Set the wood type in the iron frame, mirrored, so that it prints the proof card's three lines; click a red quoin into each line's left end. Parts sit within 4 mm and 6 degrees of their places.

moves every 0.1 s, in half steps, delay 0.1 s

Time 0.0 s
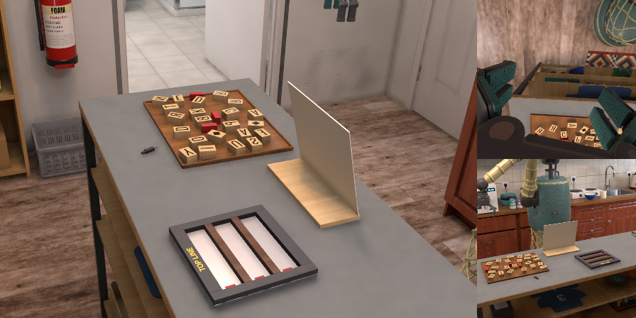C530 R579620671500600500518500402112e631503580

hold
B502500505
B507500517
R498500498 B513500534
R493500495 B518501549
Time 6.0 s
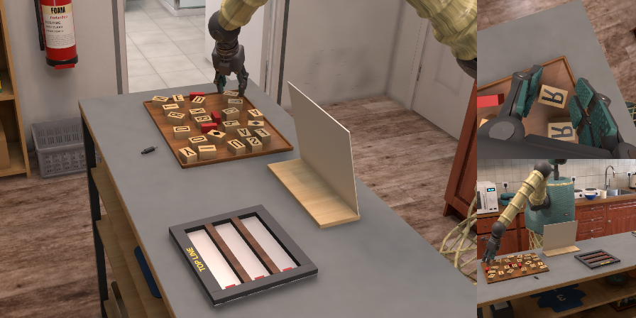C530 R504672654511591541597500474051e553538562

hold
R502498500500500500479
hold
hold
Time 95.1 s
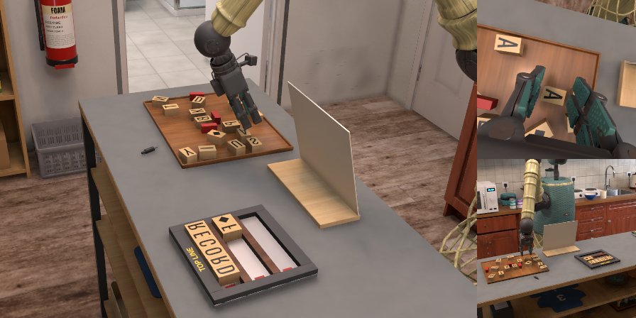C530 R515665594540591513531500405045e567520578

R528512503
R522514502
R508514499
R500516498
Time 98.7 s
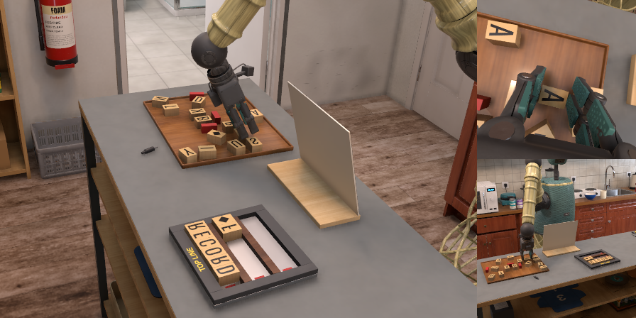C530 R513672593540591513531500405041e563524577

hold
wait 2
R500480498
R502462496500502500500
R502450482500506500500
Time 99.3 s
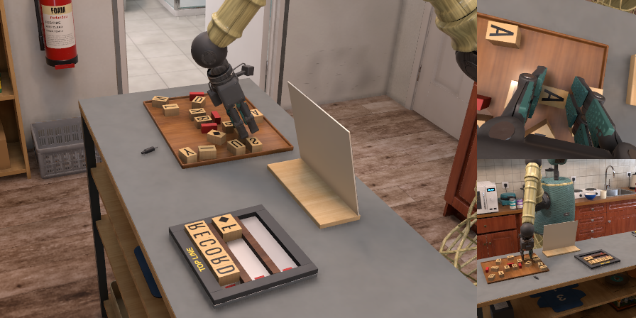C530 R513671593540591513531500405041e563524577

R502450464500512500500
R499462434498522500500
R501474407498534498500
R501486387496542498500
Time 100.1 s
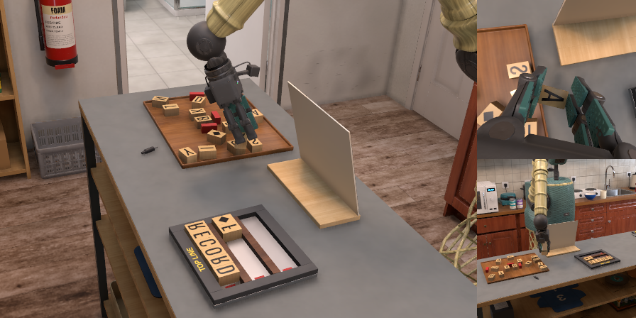C530 R513659559541591493489497401041e571518565

R499500369494548501500
R499500367494548501500
R499500369494548503500
R497500370494548505500
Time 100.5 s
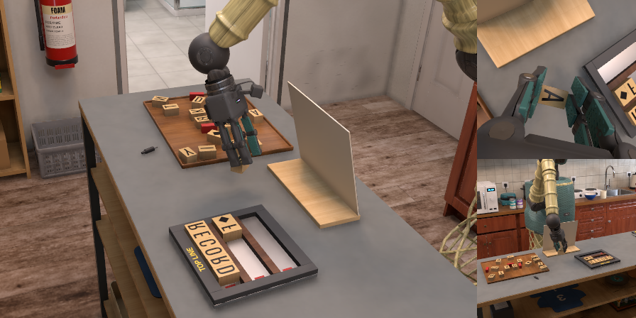C530 R513660530536590477456494410041e573519555

R497500370494548505500
R497502370494548505500e526502439
R498504374496546504500
R499510384496542502500
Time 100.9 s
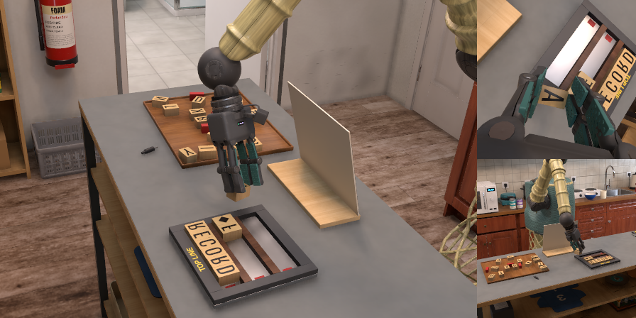C530 R512660502523590464428490431041e578519542

R498514400496536502500
R497516432496526502500
R498514458498518502500
R498508482
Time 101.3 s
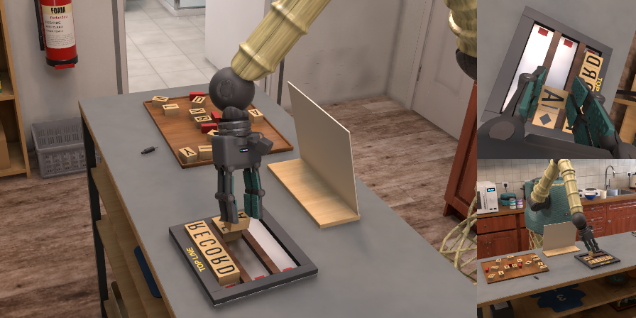C530 R511662481511590458413488452041e582522531

hold
R502500500
R502500500
hold
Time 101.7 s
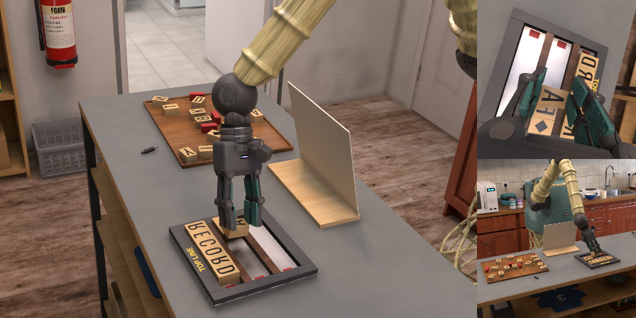C530 R511664479509590457411488456041e582522529

hold
R500502500
R500508500
R500510500
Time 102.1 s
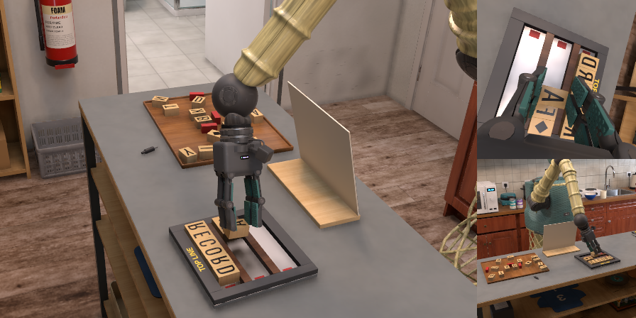C530 R511664478509590457411488456041e582522529

R500510500
R500510500
R500510500
R500510500
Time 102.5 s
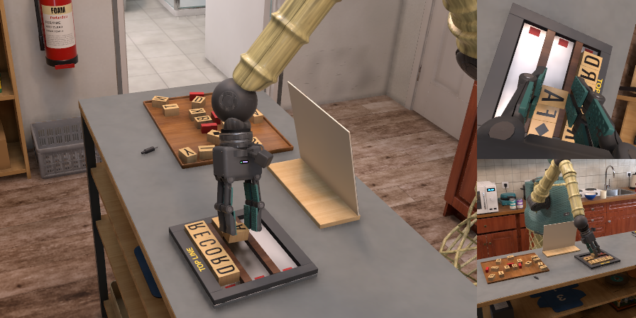C530 R511667479509590457411488456041e580524529

R502510500
R504506502
R506504503
R502504502503500494500
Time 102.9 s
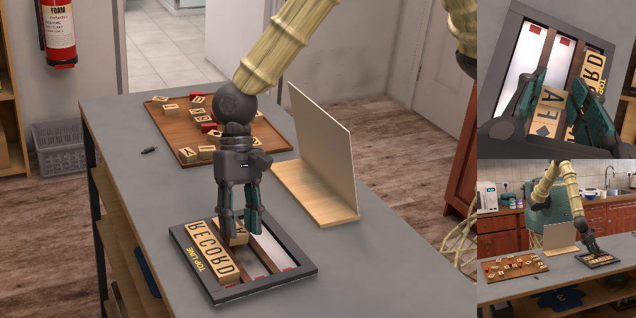C530 R512668479509590457411488456041e579524530

R498506498507500487500
R498510498507500487500e499524466
R496510500505500489500e497522474
R496508502505500491500e492518485
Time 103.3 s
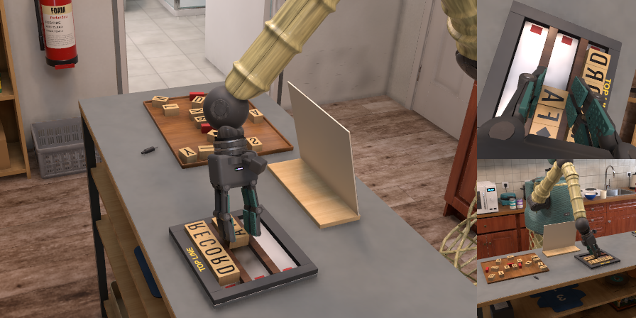C530 R511670478516590461411496455041e579528525

R496508502e492510497
R498506502500500500510e494504501
R498500502498500502504
R500500498
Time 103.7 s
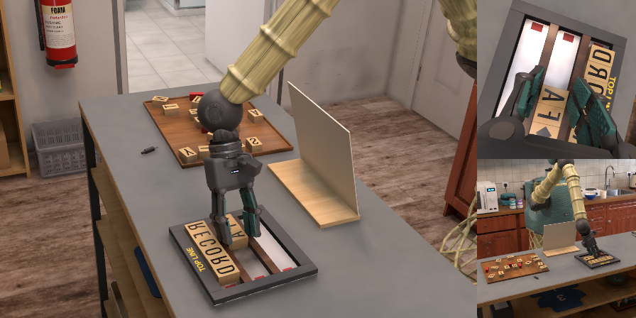C530 R510671479519591462411500455047e577530523

R500498498500500500500
hold
hold
R500500500
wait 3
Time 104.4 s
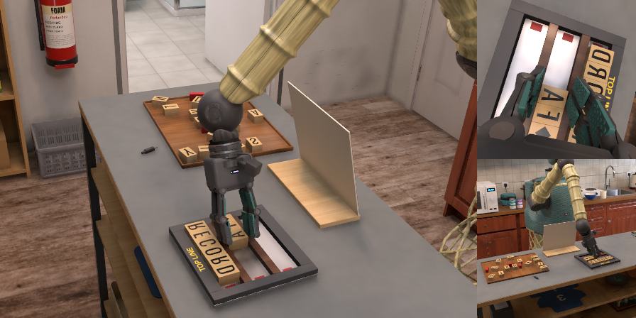C530 R510671479519591462411499455045e577530524

R500486500
R500470502
R499462514500502500500
R495462531500504500504
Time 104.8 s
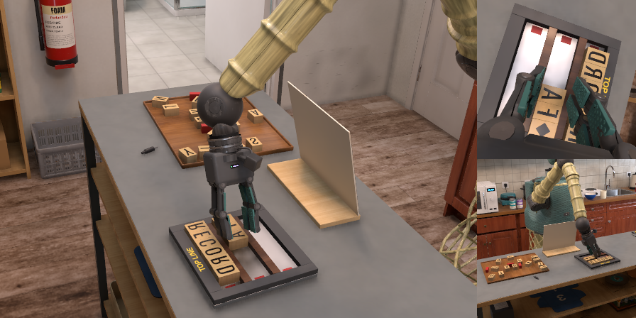C530 R510667479518591462411499455045e579529524

R488472559500504500500
R482480582500506500500e494480543
R478492601500508500500e487484550
R475496611500510500500e479486556
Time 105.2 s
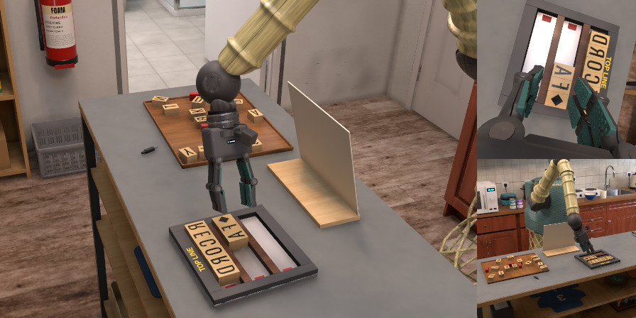C530 R507662494517590461409499459049e580523531

R475500615502510498500
R475500615502508498500
R475500613500508500500
R475500613500510500500
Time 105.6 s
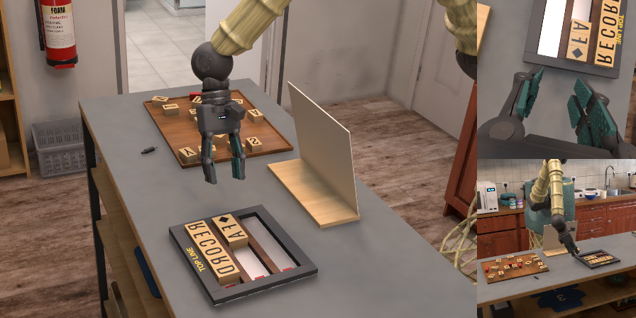C530 R502662519515590460406500466049e575521544

R475500615502510500500e481498556
R475500615502508500500e483500552
R475502613502508500500
R477506611502510500500
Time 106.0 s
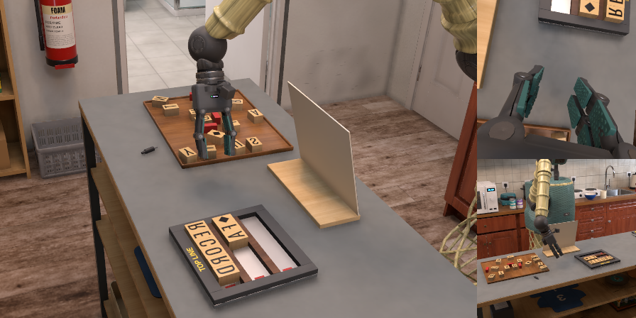C530 R496662544512590459404500472049e570520559

R478510603502510500500
R480512586500508500500
R486514560
R494514537502502502500
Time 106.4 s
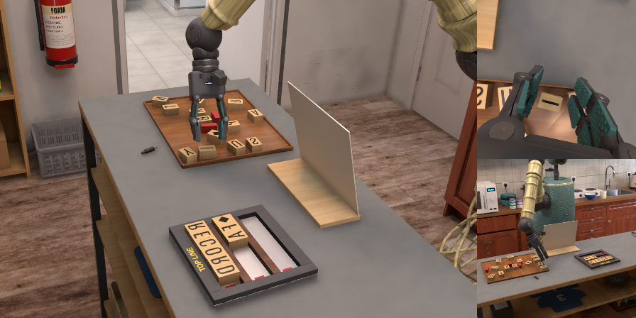C530 R492664565509590458402500479049e565522572

R497508514
R500502502
hold
hold
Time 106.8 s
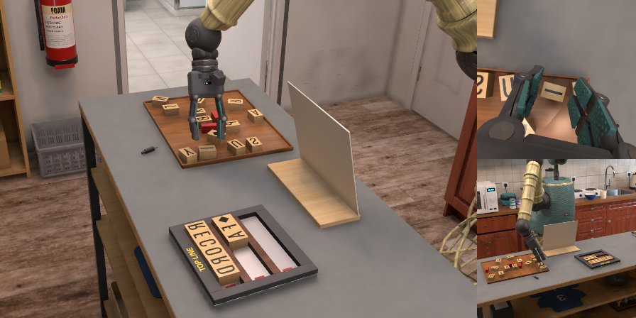C530 R491666568508591459402499479049e564523575

R502510500
R502522498e488514497
R502524498e486516497
R500520500e488512501
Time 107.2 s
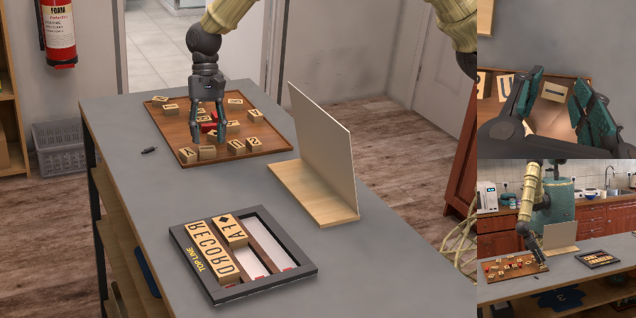C530 R491669568509591459402500479049e563524574

R500514500e490510503
R500512500500500500482
R500508498
R498502498
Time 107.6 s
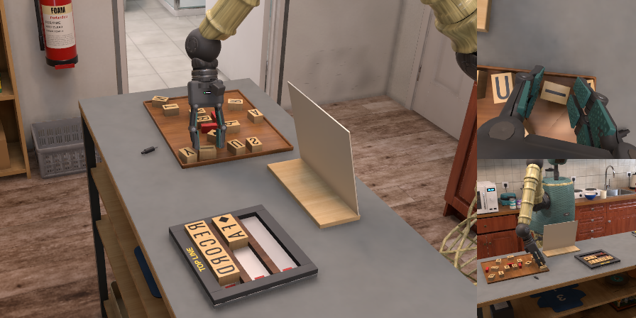C530 R491672568509591459402500479041e560527575

hold
hold
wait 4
R500482498
R502462498500498500500
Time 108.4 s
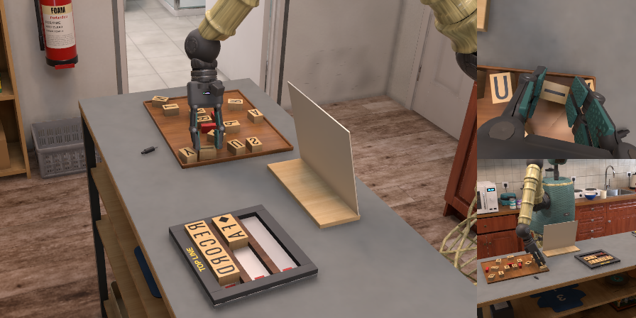C530 R491672568509591459402500479041e560527575

R507450489500490500500
R512450477500478500500
R514460456500460498500
R520474442502442496500
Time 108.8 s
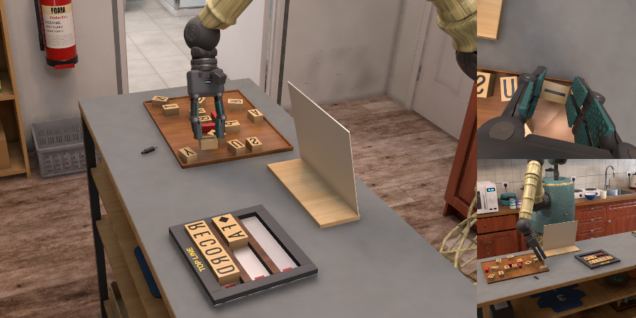C530 R492663566512591460404499471041e565522573

R523488431502428496500e497512450
R527496423502422498500e496516442
R529500423502420498500e498516440
R529500423502420498500e502516438
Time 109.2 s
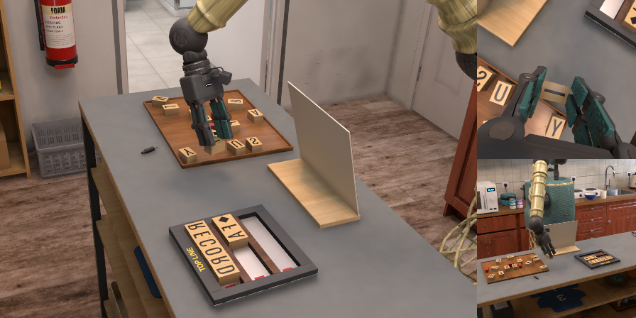C530 R496660551531591472430502428041e565524563

R527500425502420498500
R525498425502420500500
R523498425502420500500
R523498425504420500500
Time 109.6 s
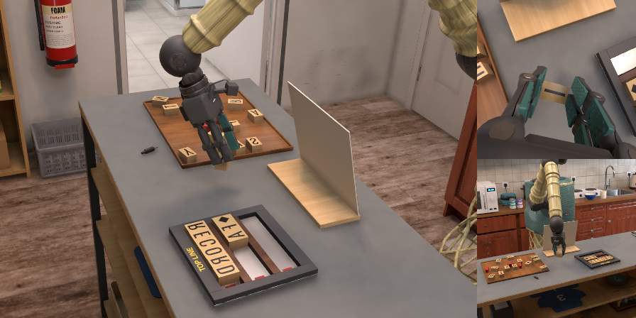C530 R502660535542591497484504401041e566527549

R521500426504420502500
R521500426502420502500
R519498426502420502500
R515498426502422502500
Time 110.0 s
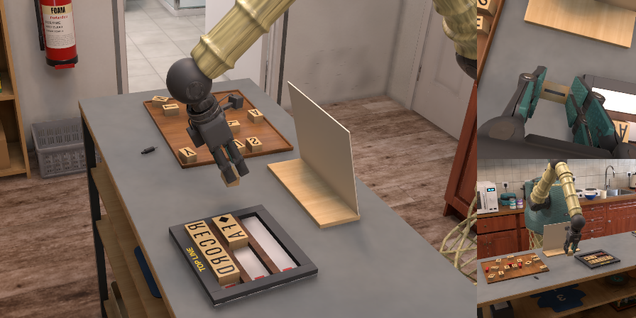C530 R506660519535590524544507410041e572528535

R515500424502422502500
R515500424500420502500
R515498424500420504500
R512498422500420504500
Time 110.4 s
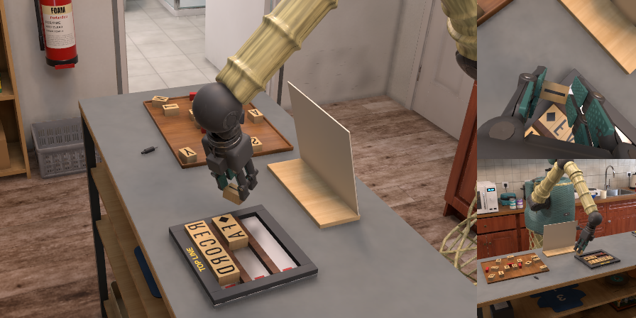C530 R509660502514590541587508451041e580528523

R512502420500420504500
R512506420498422504500
R511508429498428502500
R510512439498438502500
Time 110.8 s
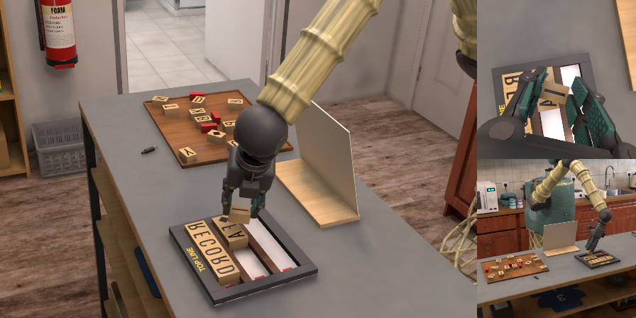C530 R512660485486590542599511509041e589526515

R506514455498456502500
R503514472498474502500
R501508488498488500500
hold
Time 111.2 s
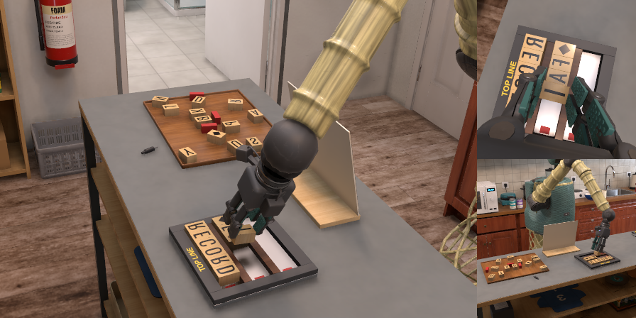C530 R513663475472590534590512543041e593526512

hold
hold
R502500500
R502504500
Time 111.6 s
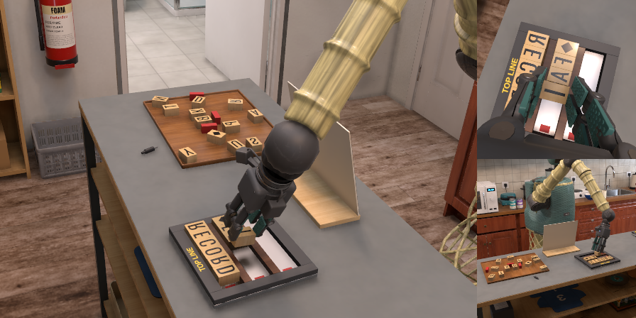C530 R513663474471590533589512544041e592526513

R500510500
R500512500
R500512500
R500510500
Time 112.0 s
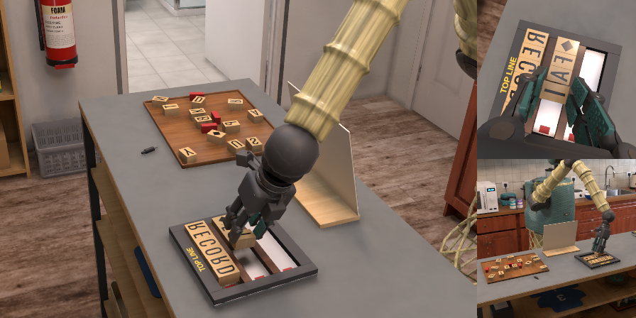C530 R513665474471590533589512544041e592527512

R500510500
R502510500
R502508502
R504502504
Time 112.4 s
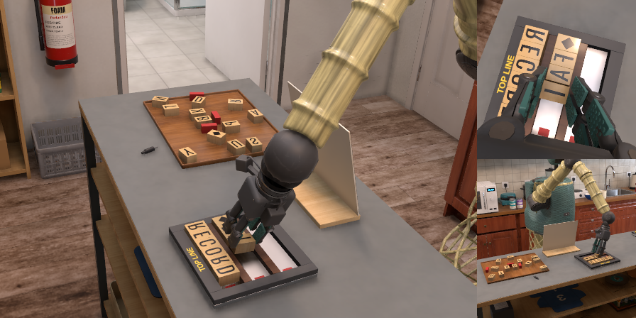C530 R513668474471590533589512544041e591528511

R504502502502500498500
R500504498505500491500
R498508498507500485500
R496512500507500485500
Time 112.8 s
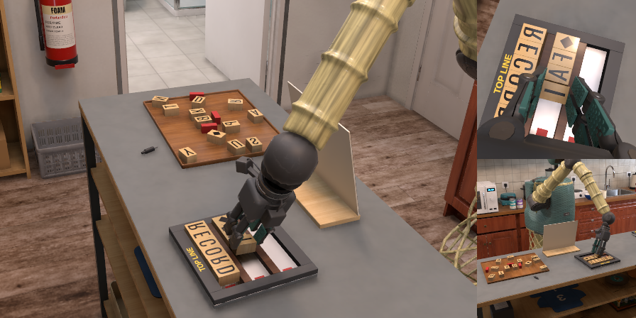C530 R513668474474590534589509544041e590529511

R496510502505500489500
R496508502
R498508502502500498510
R498504500500500500504
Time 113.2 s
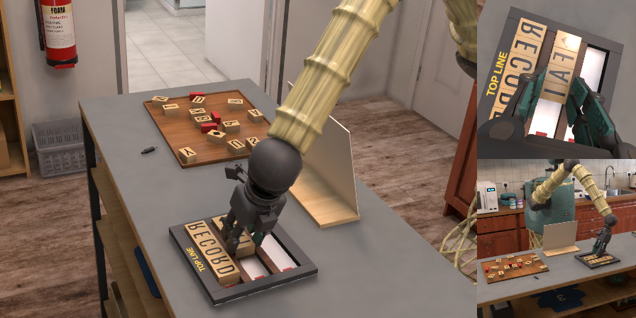C530 R512671475481591538590500544041e584533513

R500500500
hold
hold
hold
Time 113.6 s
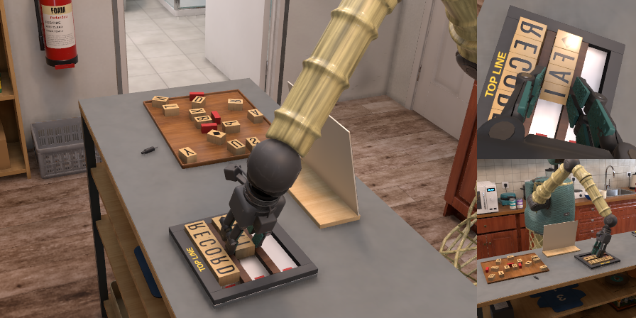C530 R512671475481591538590500544045e583533513

hold
hold
hold
R500486498
R500472502
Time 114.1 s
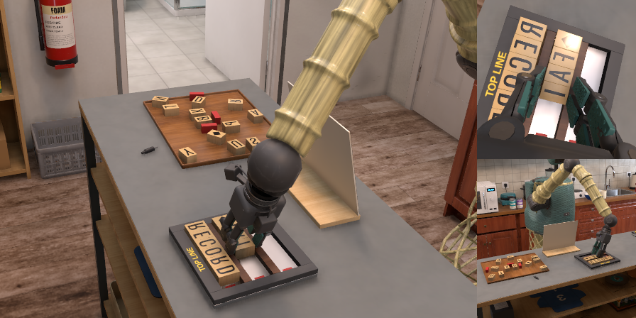C530 R512671475481591538590500544045e583533513

R500462516
R500464536500502500507
R498470564500506500500
R497480591500508500500
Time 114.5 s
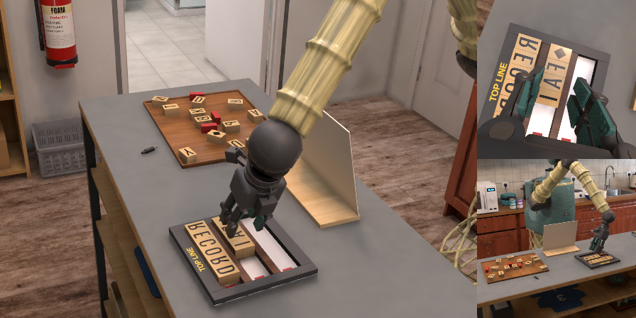C530 R512663480481591538590501543052e585528517

R495490611500508500500
R496496623502510500500
R496500625502510500500
R496500625500510500500
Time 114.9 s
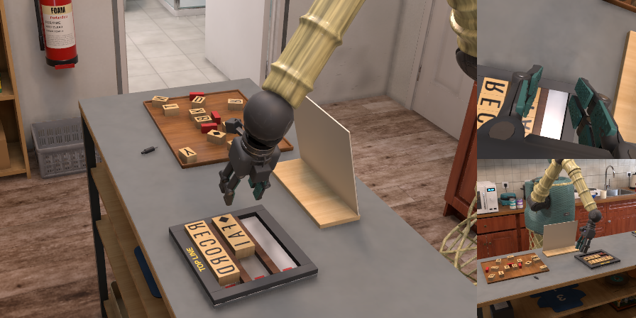C530 R511662505484591539593501537052e585520528

R496500625500510500500
R494498625502510500500
R496498625502510500500
R496498625502510500500
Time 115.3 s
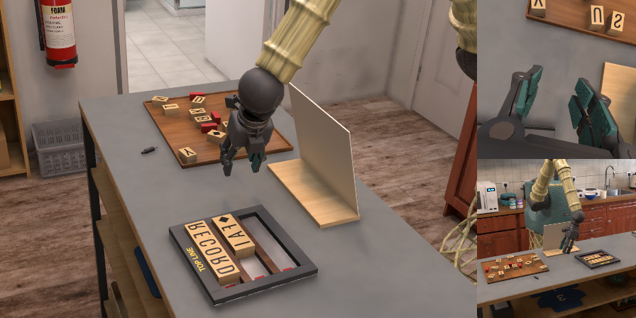C530 R510662532487591540595501530052e584515541

R496498625502510500500
R494500625500510500500
R494500625500510500500
R496498625502510500500
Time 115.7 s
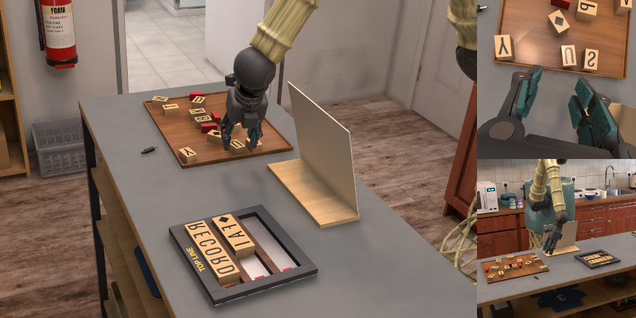C530 R509662560490591541597501523052e582511554

R496498625502510500500
R494498623502510500500
R496500625502510500500
R496500625502510502500
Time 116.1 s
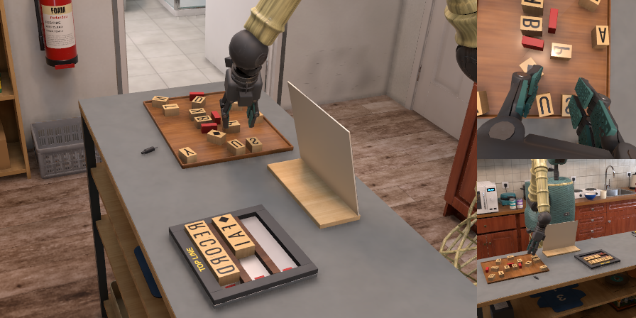C530 R509662587494591541599500515052e580510569

R494498623502510502500
R494498623502510500500
R494500625502510500500
R494504623502510500500e491510573
